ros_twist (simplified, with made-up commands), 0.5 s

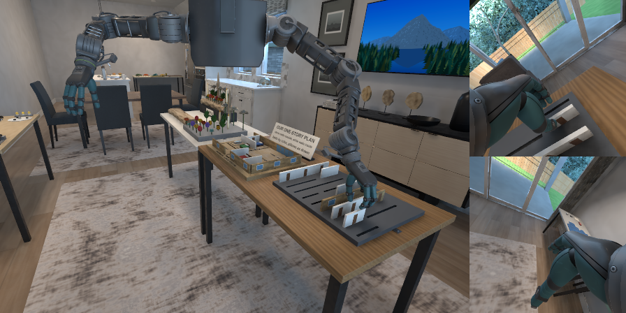R 391 -471 1207, 0 0 -100, 100 -1 0, 96, tips 15 -12 123, 21 106 124, 4 106 125, -13 107 122. L 526 453 926, 5 2 -100, -90 -44 -5, 35, tips 15 -22 124, 24 -72 125, 6 -72 125, -10 -40 66. Base. Camera 1227 17 1366, -93 2 -37, 1 100 2

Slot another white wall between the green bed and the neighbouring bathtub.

right_twist: {linear: {x: 0.000, y: 0.000, z: 0.000}, angular: {x: 0.00, y: 0.00, z: 0.00}}
right_gripper: {position: 0.096}
right_thumb: {thumb_x: 0.000, thumb_y: 0.000, thumb_z: 0.000}
right_index: {index_x: 0.000, index_y: 0.000, index_z: 0.000}
right_middle: {middle_x: 0.000, middle_y: 0.000, middle_z: 0.000}
right_ring: {ring_x: 0.000, ring_y: 0.000, ring_z: 0.000}
left_twist: {linear: {x: 0.002, y: 0.002, z: -0.015}, angular: {x: 0.01, y: 0.00, z: 0.02}}
left_gripper: {position: 0.035}
left_thumb: {thumb_x: 0.000, thumb_y: 0.000, thumb_z: 0.000}
left_index: {index_x: 0.000, index_y: 0.000, index_z: 0.000}
left_middle: {middle_x: 0.000, middle_y: 0.000, middle_z: 0.000}
left_ring: {ring_x: 0.000, ring_y: 0.000, ring_z: 0.000}
cmd_vel: {linear: {x: 0.000, y: 0.000}, angular: {z: 0.000}}
